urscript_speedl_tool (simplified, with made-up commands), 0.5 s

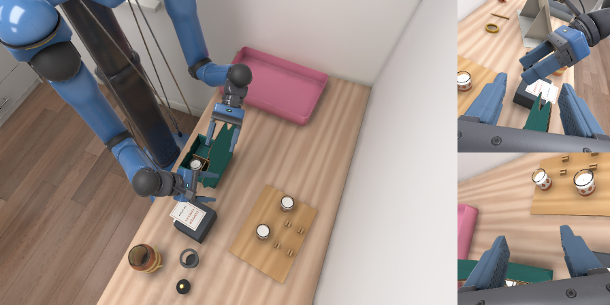R -106 884 332, 73 66 17, -15 39 -91, 66. L -74 801 440, -30 44 -85, -95 -11 28, 66. Base. Camera 1123, -5 89 46, 100 6 0

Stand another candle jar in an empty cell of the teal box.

right: speedl(in_tool([0.067, 0.085, 0.134, -0.14, 0.01, -0.21]), a=5)
right: rq_move(77)
left: speedl(in_tool([-0.057, -0.221, 0.068, 0.20, -0.13, -0.59]), a=5)
left: rq_move(76)
set_base([0.000, 0.000, 0.000])
